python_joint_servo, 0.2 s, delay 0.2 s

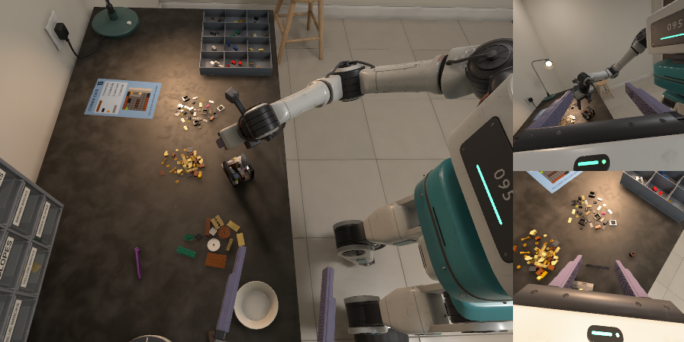R joints 45 31 -45 92 -160 108 91, 552 -325 787, 25 -44 -87, -87 -50 0, 78. L joints 48 39 -32 82 136 -84 104, 466 90 1045, -22 -97 -7, -97 22 -11, 128. Torso joints 303. Camera 532 187 1543, -5 -47 -88, -100 3 4
right.servo_j([0.787, 0.539, -0.782, 1.597, -2.787, 1.889, 1.582])
right.gripper.move(0.078)
left.servo_j([0.846, 0.673, -0.565, 1.431, 2.379, -1.467, 1.808])
left.gripper.move(0.128)
torso.move(0.303)

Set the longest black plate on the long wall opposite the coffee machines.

right.servo_j([0.785, 0.548, -0.796, 1.595, -2.777, 1.872, 1.596])
left.servo_j([0.845, 0.672, -0.565, 1.430, 2.379, -1.468, 1.807])
